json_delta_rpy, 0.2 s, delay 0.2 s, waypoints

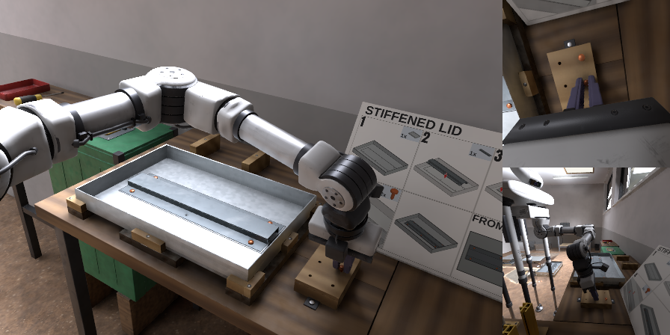R 724 -287 49, 34 8 -94, 22 -97 0, 10. Base. Camera 188 -538 540, 65 60 -47, 70 -72 5

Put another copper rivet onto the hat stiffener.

{"arm": {"position": {"x": -6.8, "y": 21.3, "z": 30.0}, "rotation": {"roll": -0.3, "pitch": -0.4, "yaw": 0.0}, "grip": 0.00}, "base": {"forward": -0.3, "left": 0.4, "turn_left": 0.0}}
